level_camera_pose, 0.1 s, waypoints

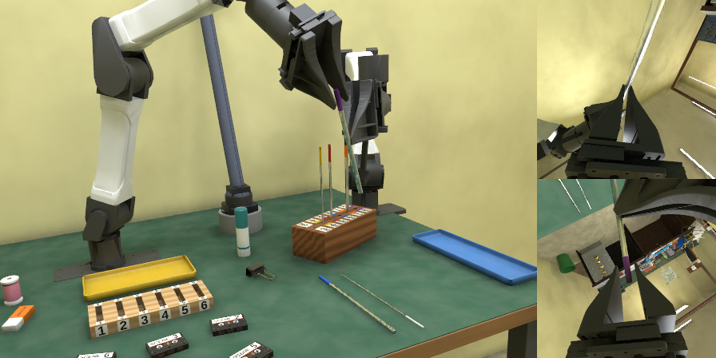R 101 50 724, 60 65 -46, 79 -38 48, 24. L 126 122 761, -44 -1 -90, 90 -7 -44, 7. Camera 1137, -1 23 97, 100 6 0
R525513431560565454579462548024 L532530440456499410590493456007

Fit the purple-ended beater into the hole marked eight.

R526513431560565454579462548000 L532530440456499410590493456000
